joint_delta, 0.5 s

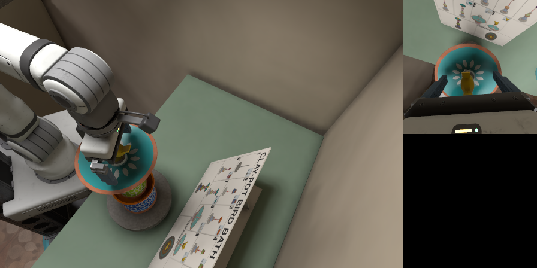R joints 47 -9 100 0 89 161, 294 -254 351, 0 0 -100, -47 -88 0, 110. Torso joints 353. Base. Camera 341 -541 859, 22 45 -86, 92 -39 3

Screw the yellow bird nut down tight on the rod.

R568585392499520277500 B500500500
